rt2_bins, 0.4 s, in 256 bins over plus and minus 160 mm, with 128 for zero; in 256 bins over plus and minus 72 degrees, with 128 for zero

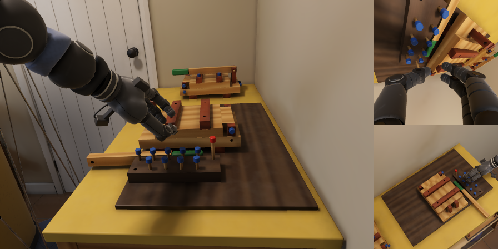R 635 -417 160, 58 48 -66, -20 87 45, 24, tips 0 -23 177, 15 23 178, -15 23 178. Base. Camera 604 -980 394, 12 91 -40, 98 -17 -8

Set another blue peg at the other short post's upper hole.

0 89 115 92 138 102 127 215 128 128 128 128 128 128 128 128 128 128 128 128
